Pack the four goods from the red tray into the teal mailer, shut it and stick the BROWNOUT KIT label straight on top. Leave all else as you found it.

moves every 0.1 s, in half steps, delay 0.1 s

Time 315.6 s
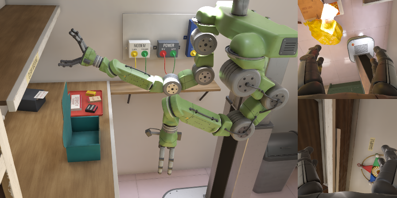C530 R404624575408462498462592509126t518411637i518588637m482588637r482412637e536669579 L525698471496600502504498600126t518574647i518426647m482426647r482574647e597663485

R477534471561496487500
R478540476562496485500
R477548479562496485500
R478554486562494485500
R481562492560494483500
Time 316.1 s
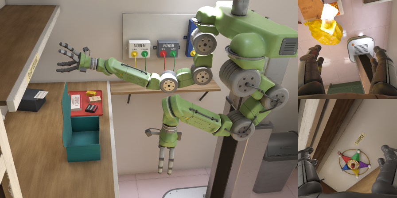C530 R397636568404480478471576558126t518411637i518588637m482588637r482412637e533665580 L525698471496600502504498600126t518574647i518426647m482426647r482574647e597663485

R484568499559492479500
R487572506559492477500
R491578517558490474500
R496586524557490470500
R502590531551488465500
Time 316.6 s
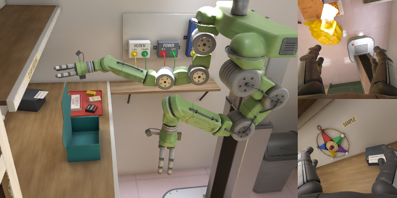C530 R393656569406514469477541588126t518411637i518588637m482588637r482412637e528661583 L525698471496600502504498600126t518574647i518426647m482426647r482574647e597663485

R509592540548490460500
R519592550543490457500
R529590560539492452500
R538582568536496452500
R542570571533498453500
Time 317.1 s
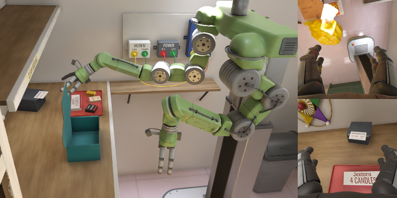C530 R397682582423559476478511597126t518411637i518588637m482588637r482412637e522655586 L524698471496600502504498600126t518574647i518426647m482426647r482574647e598663485

R538552558525498464500e477482512
R529532542517500475500e482490509
R516516521509500485500
hold
R502498498
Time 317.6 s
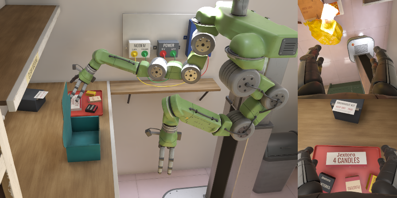C530 R405693594440579486478500598126t518411637i518588637m482588637r482412637e518651589 L524698471496600502504498600126t518574647i518426647m482426647r482574647e598663485

hold
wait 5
R502496498
hold
R504498499
hold
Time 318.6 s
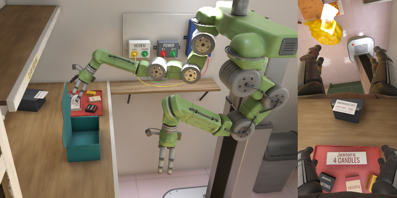C530 R405693594440579486478500598126t518411637i518588637m482588637r482412637e518651589 L524698471496600502504498600126t518574647i518426647m482426647r482574647e597663485

R502498498
R500500498
R499518496
R497536493500502500500
R497550493
R495552493
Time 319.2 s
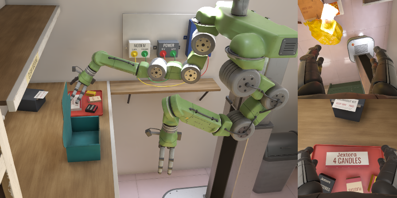C530 R404697593440579487479500598126t518411637i518588637m482588637r482412637e518652589 L525698471496600502504498600126t518574647i518426647m482426647r482574647e597663485

R495544495
R498530498t500504503i500498502m500498502r500502502
R500516498t500510506i500493505m500493505r500507505
R502506498t500513508i500488508m500488508r500512508
Rt500511506i500488507m500488507r500512507
